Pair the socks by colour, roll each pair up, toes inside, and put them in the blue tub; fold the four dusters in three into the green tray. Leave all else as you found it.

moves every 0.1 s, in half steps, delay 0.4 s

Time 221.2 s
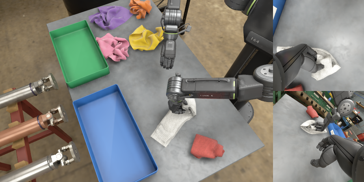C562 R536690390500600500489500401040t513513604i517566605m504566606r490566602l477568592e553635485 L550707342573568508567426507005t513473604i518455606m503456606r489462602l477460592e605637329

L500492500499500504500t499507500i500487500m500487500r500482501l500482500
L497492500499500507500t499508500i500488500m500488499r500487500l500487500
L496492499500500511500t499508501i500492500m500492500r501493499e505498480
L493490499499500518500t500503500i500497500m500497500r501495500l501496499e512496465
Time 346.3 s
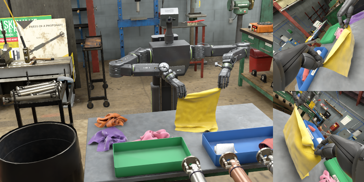C522 R561679676520595477563469429000t516543604i517554606m503539605r489541602l477542592e461642706 L621670683485595474545530584000t513466605i521460605m503459606r490462603l476460592e680639775

R505420427480500481500e508482497 L509422427476500513500
R506420427479500483500 L511420427476500513500
R506418427481500484500 L510420429476500513500
R506418429481500484500 L509420431477498511500
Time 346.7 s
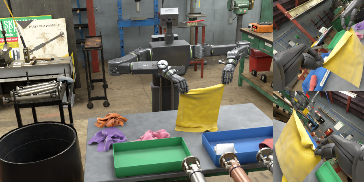C522 R562668665529590468560457433000t516543604i517554606m503539605r489541602l477542592e460641707 L622659672479590463543543579000t513466605i521460605m503459606r490462603l476460592e680636771

R505418431482502482500 L507422430477498511500e482482451
R504422433482502482500 L507426432477498511500e480484450
R504426433481502484500 L507430432479500512500
R505432436481500484500 L507436435480500510500
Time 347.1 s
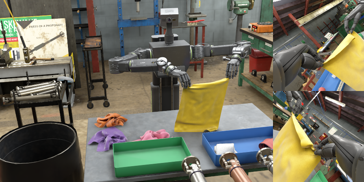C522 R564655652537583458556444439000t516543604i517554606m503539605r489541602l477542592e462638706 L624645659472583451540556573000t513466605i521460605m503459606r490462603l476460592e678634764

R505438436483500485500 L508440437480500508500
R503444439485500486500 L507446439482498509500
R504448442486500489500 L506452443482498509500
R503452448487500489500 L506458447485498508500
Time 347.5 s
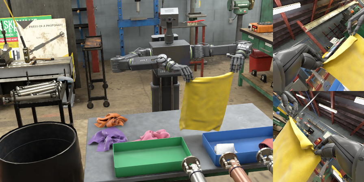C522 R565641639544574450549433445000t516543604i517554606m503539605r489541602l477542592e465635705 L625633646467574442536567565000t513466605i521460605m503459606r490462603l476460592e674631756

R502458454489500490500 L505464453486498506500
R502472470493502492500 L503476470
R500486487495502496500e513498495
L498494499
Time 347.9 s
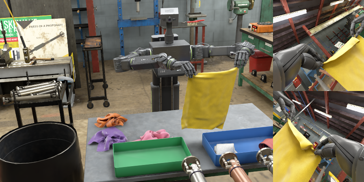C522 R566631628550566444544425451000t516543604i517554606m503539605r489541602l477542592e470634702 L626623635464566434532575558000t513466605i521460605m503459606r490462603l476460592e670632746

hold
R496498503498500499500
hold
hold
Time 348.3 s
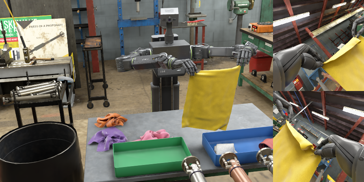C522 R567627623552562442541422453000t516543604i517554606m503539605r489541602l477542592e474633701 L627620629463562431530578555000t513466605i521460605m503459606r490462603l476460592e666634741

hold
hold
hold
hold
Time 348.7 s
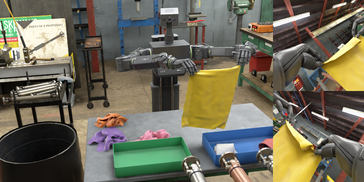C522 R567627622552561441541421454000t516543604i517554606m503539605r489541602l477542592e474633701 L627619629463562431529578555000t513466605i521460605m503459606r490462603l476460592e666634741

hold
hold
hold
hold
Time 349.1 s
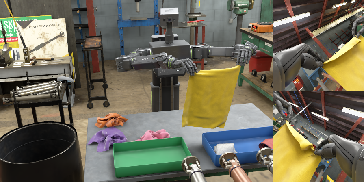C522 R567627623552561441541421454000t516543604i517554606m503539605r489541602l477542592e474633701 L627619629463562431529578555000t513466605i521460605m503459606r490462603l476460592e666634741

hold
hold
hold
R497506519502500501500 L496506518503500499500
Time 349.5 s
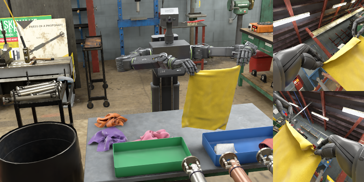C522 R567627623552561441541421454000t516543604i517554606m503539605r489541602l477542592e474633701 L627619629463562431529578555000t513466605i521460605m503459606r490462603l476460592e666634741

R495516533505500504500 L492514534504500497500
R494522548506500505500 L492522547506500496500e524492538
R493526555506500505500 L491524556506502496500e525492541
R492528556506500505500 L490528557508502497500
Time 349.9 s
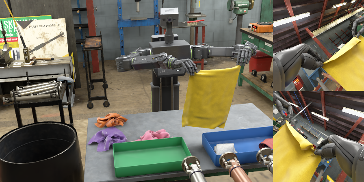C522 R567627623552562441541421454000t516543604i517554606m503539605r489541602l477542592e474633701 L627620629463562431529578555000t513466605i521460605m503459606r490462603l476460592e666634741

R492534558508500506500 L489530559509500495500
R493534561509498509500 L489532564512500495500
R493536565511498510500 L489534568512500493500
R493538570513498511500 L487536572514502494500
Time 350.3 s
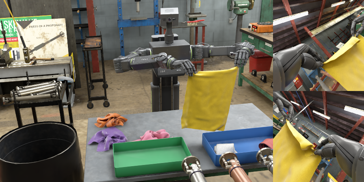C522 R566631630550565443543424451000t516543604i517554606m503539605r489541602l477542592e470635702 L626623637464565433531576557000t513466605i521460605m503459606r490462603l476460592e670633747

R491540573514500511500e475492515 L488538574515502492500
R490542575515500514500 L487540576518500491500e515498547
R489542577515500514500 L487540576519500489500
R490542580515500514500 L486542578520500490500
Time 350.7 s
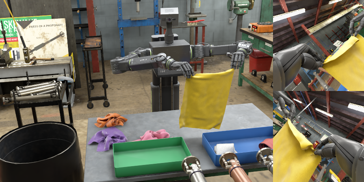C522 R565637641547570447547429448000t516543604i517554606m503539605r489541602l477542592e465637704 L625630648466570437533571562000t513466605i521460605m503459606r490462603l476460592e674631756

R490546580517500515500 L488544579520502490500
R491550578519500516500 L486548578521502488500
R493554574521500517500 L487550576524502487500
R494558573522498519500 L487554572527500486500
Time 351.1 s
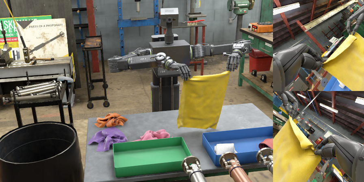C522 R563646655541578454552438441000t516543604i517554606m503539605r489541602l477542592e460636707 L623638662471578445537562569000t513466605i521460605m503459606r490462603l476460592e678632767

R493560570523498520500 L488556570528500485500
R493562568524500523500e507492495 L487558567528500485500
R493564565524500523500e512492493 L488560565529502485500
R493564564524500523500e513492491 L489560564529502485500
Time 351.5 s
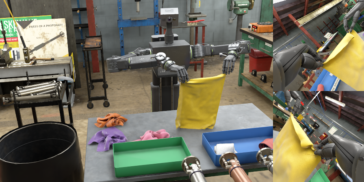C522 R562654667534586461556448436000t516543604i517554606m503539605r489541602l477542592e458636708 L621646674475586455541552575000t513466605i521460605m503459606r490462603l476460592e680634773

R494564562523500520500 L490560562529502485500
R495562560523500520500 L489560559528500483500
R493560559525500521500 L490558557530500484500
R492558556524500523500 L489556555530500484500
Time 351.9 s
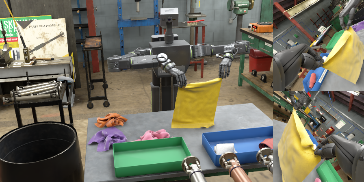C522 R561665679523594474562465430000t516543604i517554606m503539605r489541602l477542592e459636708 L620657686483594469544535582000t513465605i521460605m503459606r490462603l476460592e681637778

R494556553524500523500 L490554553529500485500
R495554551523500520500e531490486 L491552551528500485500
R497552547522500519500e533478487 L492550547525500485500
R496548545520500519500e530470488 L491548545524500487500
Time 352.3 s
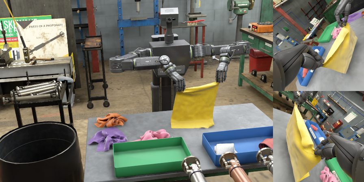C522 R559676689511599488565483426000t516543604i517554606m503539605r489541602l477542592e463636706 L619667696492599486547517587000t513465605i521460605m503459606r490462603l476460592e681638780

R495546542518500518500e532472489 L491544542524500487500
R495542538519500516500e529482490 L492542539521502488500
R495538533517500515500 L493536532519502489500
R496526522 L496524522512500493500
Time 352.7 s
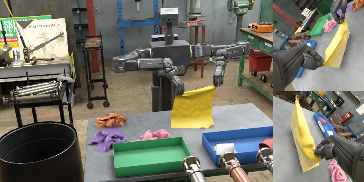C522 R559686698499600501566502425000t516543604i517554606m503539605r489541602l477542592e468635703 L618677705500600501547499588000t513465605i521460605m503459606r490462603l476460592e681638779

hold
L497502505
hold
hold
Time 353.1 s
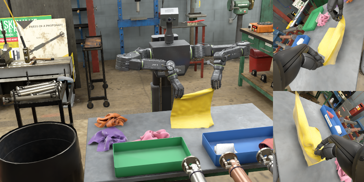C522 R558693705489599512565516426000t516543604i517554606m503539605r489541602l477542592e473632701 L617684712507599514547485587000t513465604i521460605m503459607r490462603l476460592e681638777

hold
hold
R497510512504502502500e507490499 L493508510504502497500
R493522523506506505500e515482496 L489520517507504495500
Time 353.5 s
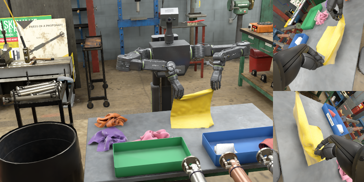C522 R558694705488599513565517426000t516543604i517554606m503539605r489541602l477542592e474632701 L617685712508599515547483587000t513465604i521460605m503459607r490462603l476460592e681638776

R491532531510510507500e525488494 L485530522510504494500
R490536533512512508500 L485536522512506493500
R491540531512512508500e524504492 L485540517512506493500
R490542529513512511500e530498493 L484544510513506491500e494490457
R491544522513514511500e533502492 L484548501513504491500
R492544516514514511500e522512491 L485550490516504490500
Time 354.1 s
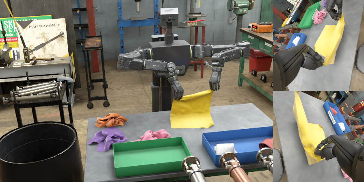C522 R557698708487598516563521425000t516543604i517554606m503539605r489541602l477542592e476631700 L616688714510598518548479585000t513465604i521460605m503459607r490462603l476460592e680638774

R492544512515516510500e521522493 L486552478516502490500
R494542508517514511500e512528493 L488554465516500490500
R493538505515514510500e512528495 L488554456514500489500
R494536504514512509500e509528495 L489554454513500491500
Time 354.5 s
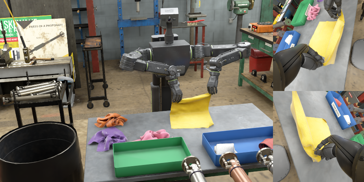C522 R556705713483595524556530423000t516543604i517554606m503539605r489541602l477542592e481631699 L613695717515595526549470582000t513465604i521460605m503459607r490462603l476460592e679637768

R494532499511512505500e508518497 L490548453511500492500
R495528496509510504500e505520498 L492546454510500494500
R495524493507510504500e503516499 L492542456507500495500
R495522493507508504500 L493540459507500495500
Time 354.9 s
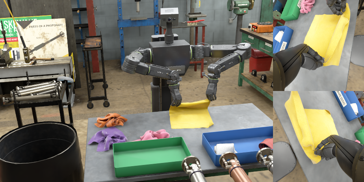C522 R555712715479591535546541421000t516543604i517554606m503539605r489541602l477542592e484635698 L612705711521591535548459578000t513465604i521460605m503459607r490462603l476460592e675637754

R495520491505506503500 L494538462504500495500
R497518492504504502500 L495536464504500495500
R498516490 L497534470504500497500
R498514490 L497528474504500497500
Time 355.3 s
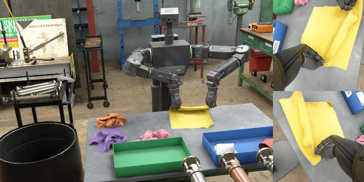C522 R554718714479588543539548421000t516543604i517554606m503539605r489541602l477542592e485639697 L610714702525587542546451574000t513465604i521460605m503459607r490462603l476460592e667639741

R498510495 L498518486
L499508493
hold
hold
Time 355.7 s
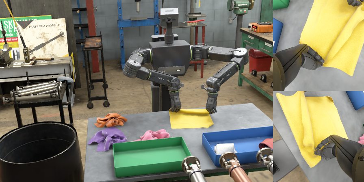C522 R554721713479587545537550422000t516543604i517554606m503539605r489541602l477542592e485641697 L610720697527585545544447573000t513465604i521460605m503459607r490462603l476460592e664641736

hold
R497498501500512500500t498509496i500493497m501498498r500502500l500502500
R497498501500524500500t498496500i500498499m500507500r500509501l499508501
R498496499500522500500t497483501i500503499m500516500r500514501l499514500
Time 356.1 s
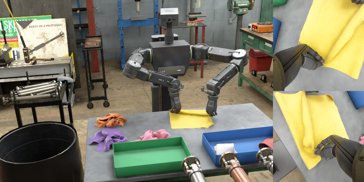C522 R554722712479587545537550422000t516543604i517554606m503539605r489541602l477542592e485642697 L610722695528585546544447572000t513465604i521460605m503459607r490462603l476460592e662642734

R500494496498512499500t497479501i500505500m500518500r500515500l500514500
R502492492495504497500t496476500m500516500r500509499
R503492488492502498500t499487500r500507499l501507499
R503492488488500497500t500495500m500503500
R504490487485500495500r500502500
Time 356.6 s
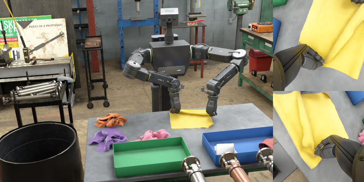C522 R554722712483587547529550418000t516539603i517555605m503545605r489549603l476550593e485642697 L610722695528585546544447572000t513465604i521460605m503459607r490462603l476460592e662642734

R503488486481500493500
R503486486479500492500
R504482487478500494500
R503478488478500494500e500482500
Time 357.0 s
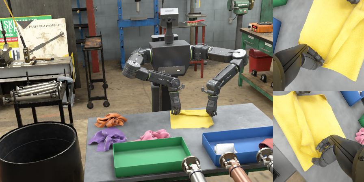C522 R554721710485588544528547416029t513518604i518560605m503560605r489560602l477561592e485641697 L610722695528585546544447572000t513465604i521460605m503459607r490462603l476460592e662642734

R503464495477500493500e506458501
R500454500478500491500e503444504
R498450508476500490500e506448505
R496456513478500491500e506452505
